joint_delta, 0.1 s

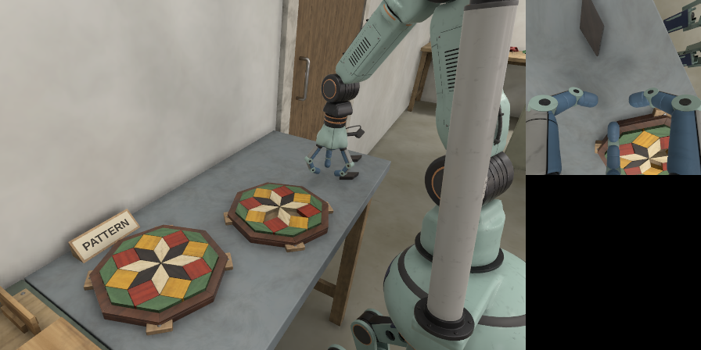R joints 9 5 130 4 35 -137, 323 -52 52, 0 1 -100, -58 81 0, 48, tips 0 -32 133, 28 16 132, -28 16 133. Torso joints 216. Base. Camera -164 699 525, 62 -61 -49, -69 -72 3

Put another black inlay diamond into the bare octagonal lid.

R594521492516491523501t500500500i500500500m500500500
